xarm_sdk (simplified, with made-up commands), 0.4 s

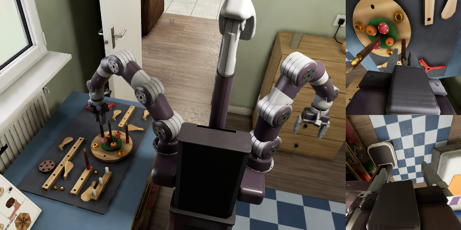R 235 -375 311, 0 0 -100, 0 -100 0, 94. L 243 604 149, 0 1 -100, 44 90 0, 30. Base. Camera -796 49 1166, 75 13 -65, 21 -98 5
right.set_servo_cartesian([235.1, -375.2, 310.8, 179.8, 0.0, 0.0])
right.set_gripper_position(850)
left.set_servo_cartesian([242.7, 603.7, 149.0, 179.7, -0.3, 154.2])
left.set_gripper_position(269)
base.move(0.0, 0.0, 0.0)

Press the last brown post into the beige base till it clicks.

right.set_servo_cartesian([235.1, -375.4, 310.7, 179.9, 0.0, 0.0])
left.set_servo_cartesian([226.6, 603.2, 199.1, 179.7, -0.3, 153.6])
base.move(-0.2, 0.0, 0.0)
